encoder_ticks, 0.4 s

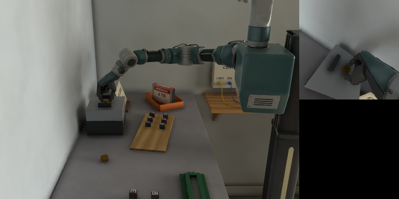R joints 75 45 -73 87 56 -65 37, 670 -181 146, 1 -2 -100, 99 11 1, 11, tips 15 30 123, 15 67 125, 7 44 63, -10 41 56, -22 41 52. Torso joints 655. Base. Camera 273 1168 690, 13 -92 -37, -99 -14 -1
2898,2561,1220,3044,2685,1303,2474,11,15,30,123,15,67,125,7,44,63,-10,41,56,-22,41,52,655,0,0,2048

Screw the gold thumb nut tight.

2863,2485,1247,3076,2465,1023,3154,0,16,37,122,17,57,123,7,44,63,-10,43,55,-21,42,51,656,0,0,2048
